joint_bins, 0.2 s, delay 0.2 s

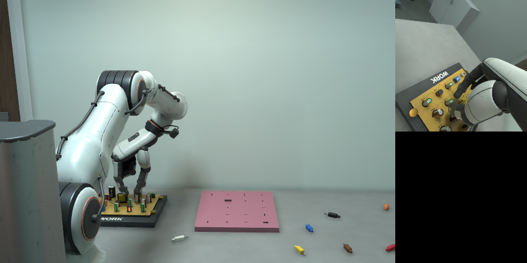R joints 5 56 54 1 107 -160, 714 66 84, 5 5 -100, -39 92 3, 2, tips 30 47 177, 30 84 178, 8 57 91, -14 54 84, -30 54 77. Torso joints 487. Base. Camera -658 -344 593, 96 14 -23, 13 -99 -3

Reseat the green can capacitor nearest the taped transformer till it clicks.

128 132 129 131 123 128 4 128 128 128 128 128 128 128 128 128 128 128 128 128 128 128 128 128 128 128
